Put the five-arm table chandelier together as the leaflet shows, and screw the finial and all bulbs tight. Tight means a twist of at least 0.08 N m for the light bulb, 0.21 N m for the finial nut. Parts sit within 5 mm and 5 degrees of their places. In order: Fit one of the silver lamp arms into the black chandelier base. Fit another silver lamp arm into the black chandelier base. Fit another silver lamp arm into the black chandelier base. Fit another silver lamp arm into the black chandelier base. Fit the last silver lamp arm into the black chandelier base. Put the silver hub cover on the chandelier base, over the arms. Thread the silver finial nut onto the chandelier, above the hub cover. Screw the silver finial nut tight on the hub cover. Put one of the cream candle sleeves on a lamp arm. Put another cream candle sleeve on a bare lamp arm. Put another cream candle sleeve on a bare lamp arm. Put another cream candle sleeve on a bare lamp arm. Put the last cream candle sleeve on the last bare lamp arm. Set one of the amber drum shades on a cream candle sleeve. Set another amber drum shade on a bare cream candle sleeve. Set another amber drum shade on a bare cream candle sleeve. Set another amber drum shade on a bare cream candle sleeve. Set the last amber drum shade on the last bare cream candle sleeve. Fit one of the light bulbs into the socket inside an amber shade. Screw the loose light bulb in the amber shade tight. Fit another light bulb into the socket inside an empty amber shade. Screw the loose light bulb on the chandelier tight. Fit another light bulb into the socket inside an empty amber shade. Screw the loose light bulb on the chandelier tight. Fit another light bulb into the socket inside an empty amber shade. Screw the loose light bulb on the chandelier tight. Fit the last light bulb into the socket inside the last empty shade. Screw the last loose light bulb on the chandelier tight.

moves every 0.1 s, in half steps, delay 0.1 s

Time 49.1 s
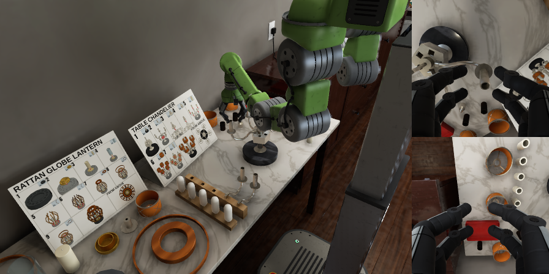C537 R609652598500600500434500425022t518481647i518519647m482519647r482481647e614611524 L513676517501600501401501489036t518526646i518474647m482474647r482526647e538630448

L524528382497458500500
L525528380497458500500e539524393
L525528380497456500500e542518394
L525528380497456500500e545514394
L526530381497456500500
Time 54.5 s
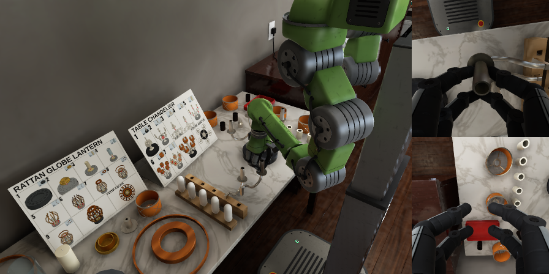C537 R609652598500600500434500425022t518481647i518519647m482519647r482481647e614611524 L534695462500600500420500441013t518515646i518486645m482495645r482505645e560641390

L602458546500568497500
L598456557500572497500
L591456569500572497500
L580456584500572497500
L568456595500572497500
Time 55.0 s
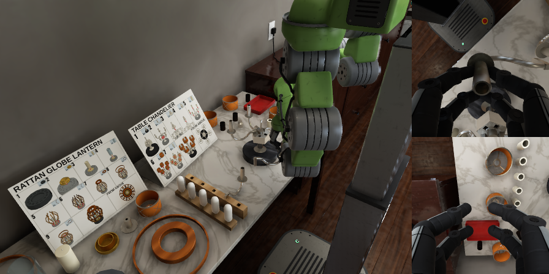C537 R609652597500600500434500425022t518481647i518519647m482519647r482481647e614611524 L559685478500600499400500500013t518515646i518486645m482495645r482505645e549640401

L553458597500568497500
L545462594500564497500
L535476579503552497500e519472579
L527494561503540497500e515482559
L516516536501526499500e509498535
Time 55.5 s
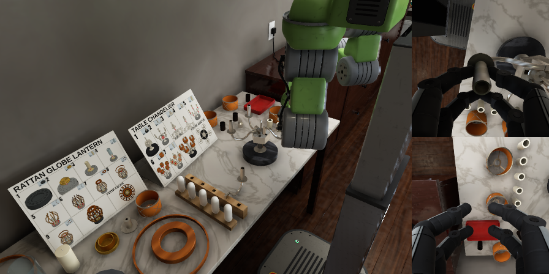C537 R609652598500600500434500425022t518481647i518519647m482519647r482481647e614611524 L572676502501600499415501553013t518515646i518486645m482495645r482505645e554633428

L507528517503514500500
L502520506
hold
L499500499501500499500
hold
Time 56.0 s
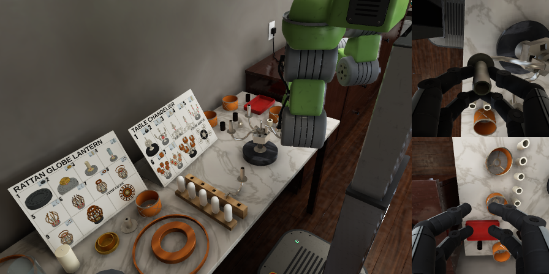C537 R609652598500600500434500425022t518481647i518519647m482519647r482481647e614611524 L574681506501600499421501561013t518515646i518486645m482495645r482505645e555633433

hold
L500502497503500503500
L499506496
L500512494503498503500
L500516497
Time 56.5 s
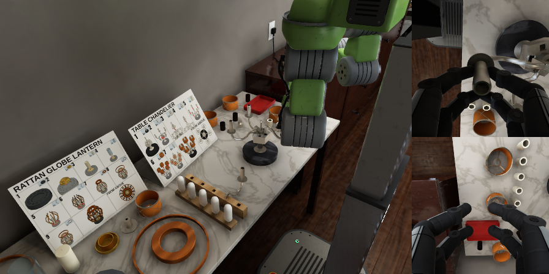C537 R609652598500600500434500425022t518481647i518519647m482519647r482481647e614611524 L573682506500600500421500561013t518515646i518486645m482495645r482505645e555634432

L500518497
L500516497
L500510497
hold
hold
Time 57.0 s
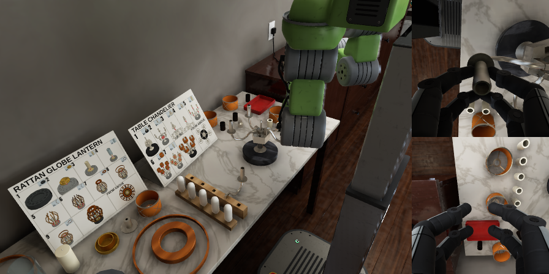C537 R609652598500600500434500425022t518481647i518519647m482519647r482481647e614611524 L573686506499600501420499560013t518515646i518486645m482495645r482505645e555636431

hold
L500508497
L499518499
L499524499499500499500
L500520497t500489495i500515494m500515492r500485492
L500512497t500496499i500505499m500505498r500495498
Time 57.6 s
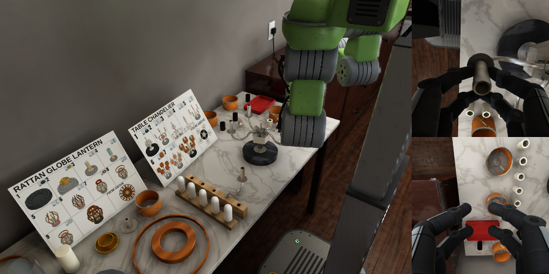C537 R609652598500600500434500425022t518481647i518519647m482519647r482481647e614611524 L573690506500600500420500560013t518515646i518486645m482495645r482505645e555637432

L500502497t500501500i500499500m500499500r500501500
Lt500502500m500499500r500501500
Lt500502500i500499500m500499500r500501500
Lt500502500i500499500m500498500r500502500
Lt500506500i500495500m500493500r500507500
Lt500507500i500492499m500486500r500514500
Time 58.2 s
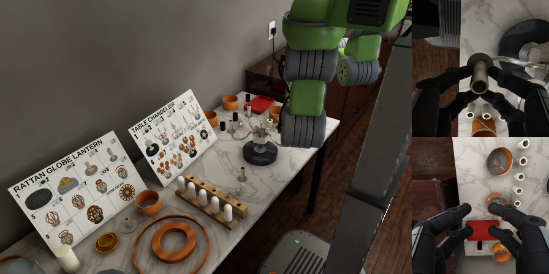C537 R609652598500600500434500425022t518481647i518519647m482519647r482481647e614611524 L573691506500600500420500560019t518518646i518482646m482492646r482508646e555638431

Lt500504501i500493500
Lt500500501i500497501m500491501r500509501
Li500501501
Li500502500
Lm500499500r500501500
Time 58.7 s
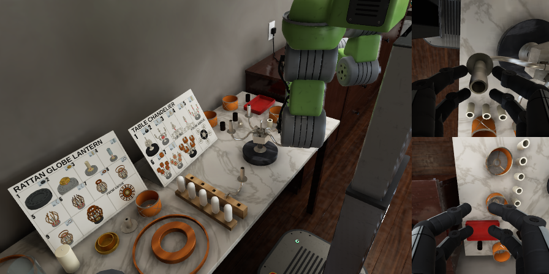C537 R609652598500600500434500425022t518481647i518519647m482519647r482481647e614611524 L573691506500600500420500560031t518522647i518476647m482478647r482522647e555638431

Lt500501500
hold
L500496497t500502500i500498500m500498500r500502500
L500482497t500503500i500497500m500497500r500503500
L500464497r500503500
L500444497
L499434496
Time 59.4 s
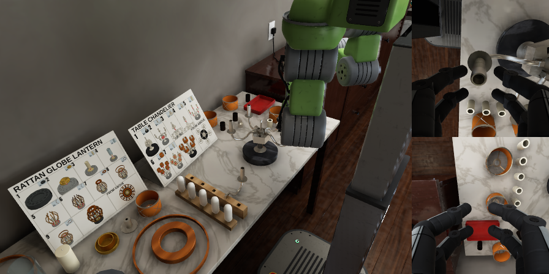C537 R609652598500600500434500425022t518481647i518519647m482519647r482481647e614611524 L573686506500600500420500560035t518526647i518474647m482475647r482525647e555637432

L493434493500496500500
L485446486500488500500
L466472477500476500500
L445498465500462500500
L426520453499448501500
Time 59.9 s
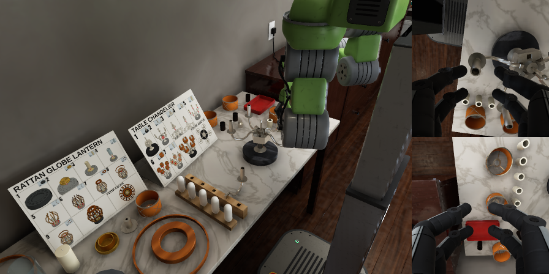C537 R609652598500600500434500425022t518481647i518519647m482519647r482481647e614611524 L568673503500600501413500550036t518526647i518474647m482474647r482526647e554631430

L415534447497438500500
L409540442499434499500
L405542440500430500500
L403544439499430501500
L403544439499430501500e509514452
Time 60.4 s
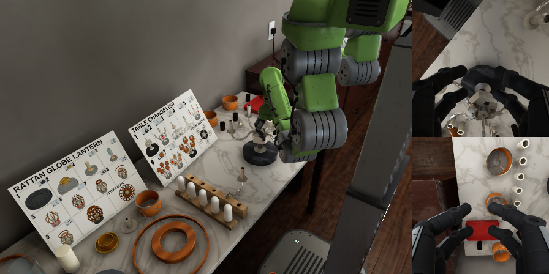C537 R609652598500600500434500425022t518481647i518519647m482519647r482481647e614611524 L544683488501600501400501492036t518526647i518474647m482474647r482526647e551638415

L403544439499430501500
L406542439500430503500
L414538445500438503500
L425532454499446501500
L443524465499458501500
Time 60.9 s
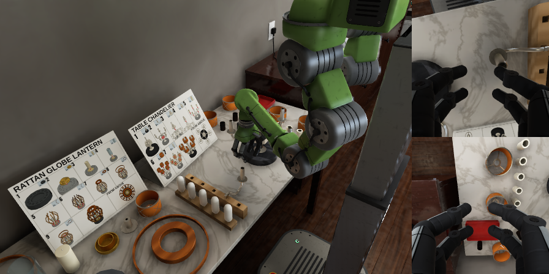C537 R609652598500600500434500425022t518481647i518519647m482519647r482481647e614611524 L520694473501600501423502437036t518526647i518474647m482474647r482526647e555642405

L461518473500472503500
L478510484500486503500
hold
hold
hold
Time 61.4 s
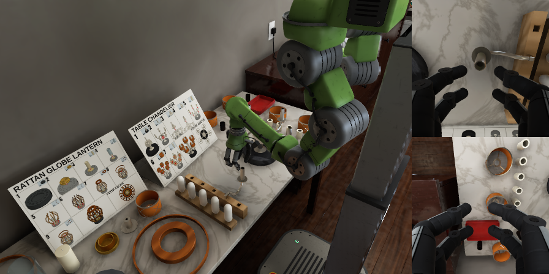C537 R609652598500600500434500425022t518481647i518519647m482519647r482481647e614611524 L513697469501600501435501424036t518526647i518474647m482474647r482526647e556644406

hold
hold
L500500500
hold
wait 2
L502518496499502501500
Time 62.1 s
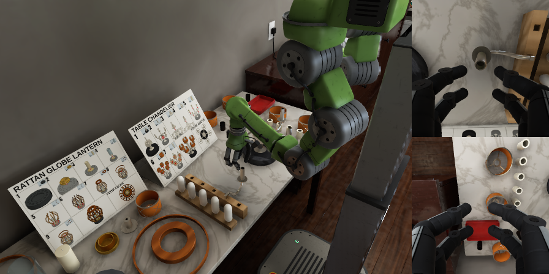C537 R609652598500600500434500425022t518481647i518519647m482519647r482481647e614611524 L513697469500600501435501424036t518526647i518474647m482474647r482526647e556644406

L500538494499504501500
L500550497
L500554497
L500548497
L500536497
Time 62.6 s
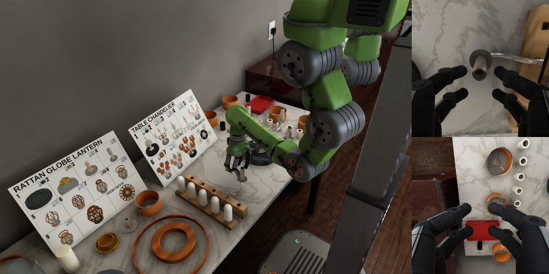C537 R609652598500600500434500425022t518481647i518519647m482519647r482481647e614611524 L513707469500600499434500425036t518526647i518474647m482474647r482526647e556646406

L502520496
hold
hold
Lt500496500i500503500m500503500r500497500
Lt500494500i500505500m500505500r500495500
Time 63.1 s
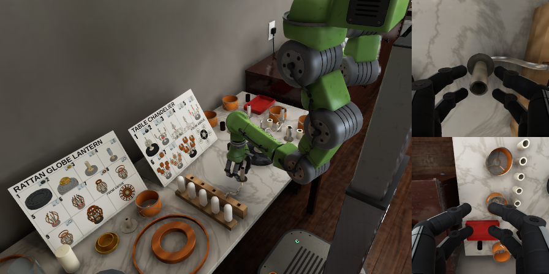C537 R609652598500600500434500425022t518481647i518519647m482519647r482481647e614611524 L513712469500600500434500425036t518526647i518474647m482474647r482526647e556647405

Lt500494500m500505500r500495500
Lt500494500i500505500m500505500r500495500
Lt500494500i500505500m500505500r500495500
Lt500494500i500505500m500505500r500495500
Lt500494500i500505500m500505500r500495500
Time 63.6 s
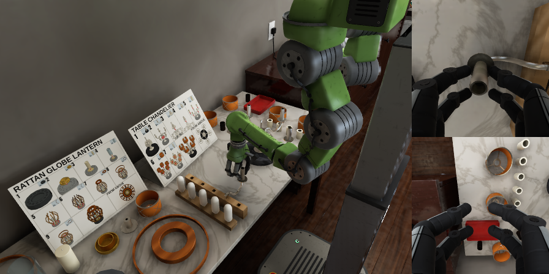C537 R609652598500600500434500425022t518481647i518519647m482519647r482481647e614611524 L513712469500600500434500425020t518517647i518480647m482481647r482519647e556647405

Lt500499499i500505500m500505500r500495500
Li500500499m500505500r500494500
Lm500506500r500494500
Lm500506500r500494500
Lt500499500m500506500r500494500
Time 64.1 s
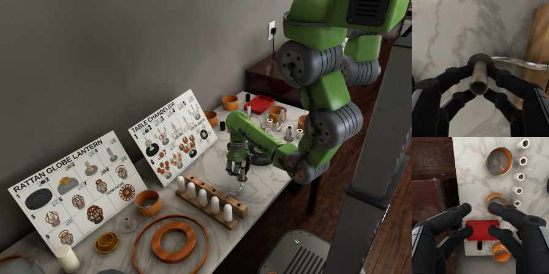C537 R609652598500600500434500425022t518481647i518519647m482519647r482481647e614611524 L513712469500600500434500425017t518516647i518482646m482489647r482511647e556647405

Lm500503500r500497500
Lt500493498i500508498m500508496r500492496
Lt500487495i500517494m500516491r500484491
Lt500484492i500522490m500521487r500479487
Li500521491r500480489
Lt500484493i500522491m500521489r500479489
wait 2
L501482499
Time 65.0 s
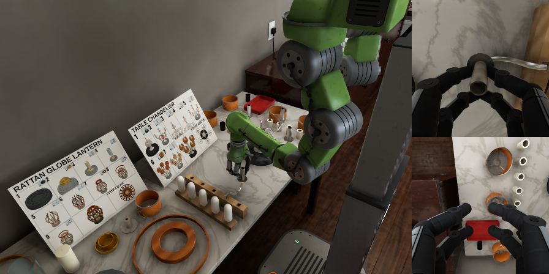C537 R609652598500600500434500425022t518481647i518519647m482519647r482481647e614611524 L513712469500600500434500425013t518514646i518485646m482495645r482505646e556647405

L501466499
L500458500
L500456500
L503450500500506500500
L506446500500516500500
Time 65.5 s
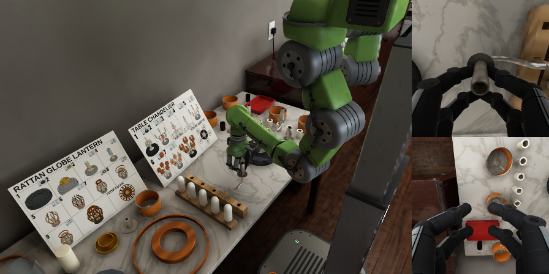C537 R609652598500600500434500425022t518481647i518519647m482519647r482481647e614611524 L513704469500600500434500425013t518514647i518485646m482495646r482505646e556646405

L508450506499532499500
L514462509497546500500
L518472514499560501500
L522476516500572500500
L524478519499576499500
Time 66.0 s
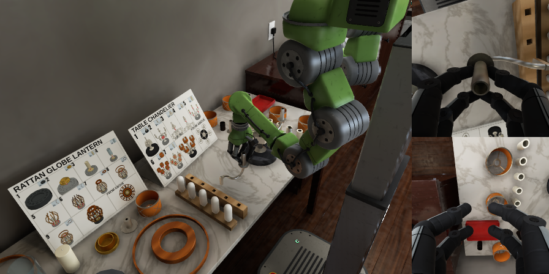C537 R609652598500600500434500425022t518481647i518519647m482519647r482481647e614611524 L516693472499600500412499452013t518514647i518485646m482495646r482505646e555642406

L524478519499578499500
L523478517500578500500
L523476517500578500500
L526478517499578499500
L524476519499578499500
